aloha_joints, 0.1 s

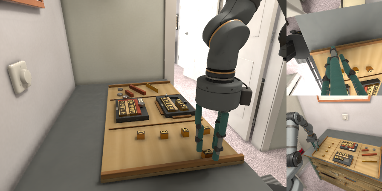R joints -16 -19 41 104 -10 39 -112, 518 262 856, 0 0 -100, 68 73 0, 40. Torso joints 755. Base. Camera 653 690 1182, 10 -92 -37, -100 -9 -3
[-0.282, -0.333, 0.724, 1.823, -0.177, 0.687, -1.957, 0.31, 0.755, 0.000, 0.000, 0.000]

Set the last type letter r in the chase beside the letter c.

[-0.282, -0.337, 0.741, 1.829, -0.168, 0.660, -1.948, 0.31, 0.755, 0.000, 0.000, 0.000]
